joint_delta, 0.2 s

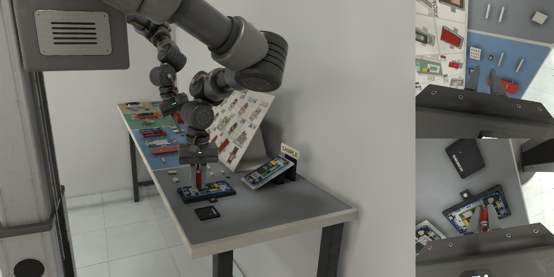R joints 64 -8 -113 92 -72 -27 110, 313 29 41, 0 0 -100, -99 15 0, 15. L joints 75 58 -122 136 -55 -57 -114, 338 348 133, 35 5 -94, -94 1 -35, 22. Torso joints 937. Base. Camera 106 -773 430, 27 92 -29, 96 -28 0

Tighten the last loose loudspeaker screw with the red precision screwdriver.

R487505518495484490815486 L501500500501498500502500 B500500500
